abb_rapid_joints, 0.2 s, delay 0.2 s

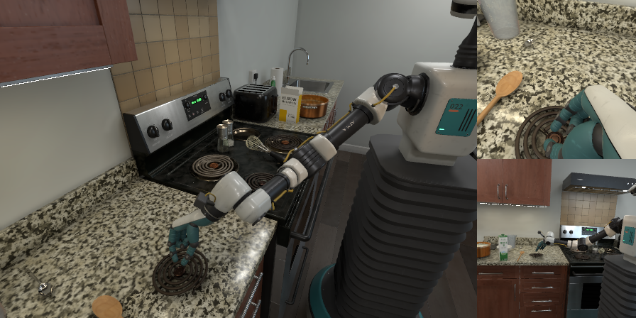R joints 31 42 59 5 -64 98, 526 -683 976, 55 -1 -84, -16 -98 -9, 3, tips 15 34 123, 16 61 124, 6 43 73, -10 40 66, -21 39 59. Torso joints 406. Base. Camera 879 -425 1494, -84 -24 -49, -28 96 -1
MoveAbsJ [31.5,41.7,59.2,4.9,-63.9,97.6], vmax, fine, tool0;
g_MoveTo 2.9;
Set_thumb [15.4,34.2,123.4];
Set_index [15.9,60.7,124.1];
Set_middle [6.3,43.5,73.4];
Set_ring [-9.9,39.9,65.7];
Set_little [-21.5,39.1,58.9];
Set_torso [406.4];
Set_base [0.0,0.0,0.0];

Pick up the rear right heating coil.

MoveAbsJ [31.6,41.3,55.0,4.8,-60.2,97.1], vmax, fine, tool0;
g_MoveTo 10.5;
Set_thumb [14.8,28.4,124.2];
Set_index [15.3,64.9,124.8];
Set_middle [6.2,43.4,74.5];
Set_ring [-9.8,39.9,66.7];
Set_little [-21.3,39.0,59.9];
